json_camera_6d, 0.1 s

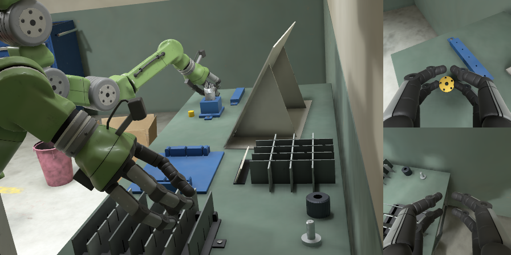R -20 105 641, 79 59 18, -2 32 -95, 17, tips 18 -16 146, 18 17 146, -18 17 146, -18 -17 146. L 78 -134 1707, 59 45 67, 70 14 -70, 6, tips 18 13 143, 18 -9 142, -18 -22 146, -18 21 146. Base. Camera 469, -12 -94 -32
{"right": {"position": [-0.020, 0.105, 0.641], "rotation": [0.615, -0.742, -0.266, -0.021, 0.322, -0.947], "gripper": 0.017, "thumb": [0.018, -0.016, 0.146], "index": [0.018, 0.017, 0.146], "middle": [-0.018, 0.017, 0.146], "ring": [-0.018, -0.017, 0.146]}, "left": {"position": [0.078, -0.134, 1.707], "rotation": [0.410, -0.882, 0.230, 0.697, 0.141, -0.703], "gripper": 0.006, "thumb": [0.018, 0.013, 0.143], "index": [0.018, -0.009, 0.142], "middle": [-0.018, -0.022, 0.146], "ring": [-0.018, 0.021, 0.146]}, "base": [0.000, 0.000, 0.000]}

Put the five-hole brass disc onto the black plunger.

{"right": {"position": [-0.020, 0.105, 0.641], "rotation": [0.614, -0.743, -0.266, -0.020, 0.322, -0.946], "gripper": 0.017, "thumb": [0.018, -0.017, 0.146], "index": [0.018, 0.017, 0.146], "middle": [-0.018, 0.017, 0.146], "ring": [-0.018, -0.017, 0.146]}, "left": {"position": [0.076, -0.157, 1.682], "rotation": [0.404, -0.886, 0.228, 0.704, 0.142, -0.696], "gripper": 0.005, "thumb": [0.018, 0.013, 0.143], "index": [0.018, -0.009, 0.142], "middle": [-0.018, -0.008, 0.141], "ring": [-0.018, 0.007, 0.141]}, "base": [0.000, 0.000, 0.000]}
